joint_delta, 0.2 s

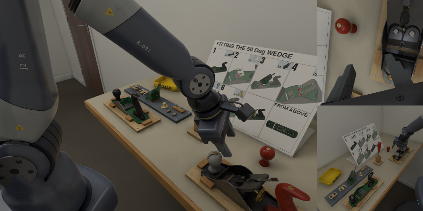R joints 53 23 111 0 19 -139, 323 -352 113, 28 -37 -89, -95 2 -30, 52. Torso joints 524. Base. Camera -90 -360 464, 77 37 -51, 40 -92 -7

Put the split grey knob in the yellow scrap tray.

R499473564495423424503
